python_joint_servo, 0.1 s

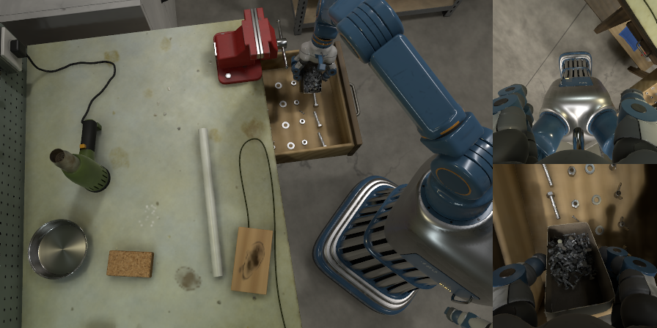R joints 99 46 -24 87 50 58 -92, -111 -607 862, 34 10 -94, 52 -85 9, 62, tips 0 -45 116, 15 36 118, -15 43 118. L joints -46 11 -4 111 -15 71 138, 309 -2 1226, 0 0 -100, 0 -100 0, 115, tips 0 72 116, 15 -71 117, -15 -71 117. Torso joints 250. Camera 463 -396 1944, -20 -17 -96, -61 79 -1
right.servo_j([1.727, 0.802, -0.421, 1.512, 0.872, 1.016, -1.614])
right.gripper.move(0.062)
right.move_thumb(0.000, -0.045, 0.116)
right.move_index(0.015, 0.036, 0.118)
right.move_middle(-0.015, 0.043, 0.118)
left.servo_j([-0.806, 0.198, -0.077, 1.946, -0.257, 1.247, 2.412])
left.gripper.move(0.115)
left.move_thumb(0.000, 0.072, 0.116)
left.move_index(0.015, -0.071, 0.117)
left.move_middle(-0.015, -0.071, 0.117)
torso.move(0.250)

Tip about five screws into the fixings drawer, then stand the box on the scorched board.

right.servo_j([1.771, 0.848, -0.417, 1.412, 0.833, 1.221, -1.564])
right.gripper.move(0.048)
right.move_thumb(0.000, -0.021, 0.109)
right.move_index(0.015, 0.015, 0.110)
right.move_middle(-0.015, 0.029, 0.115)
left.servo_j([-0.806, 0.196, -0.077, 1.948, -0.257, 1.246, 2.413])
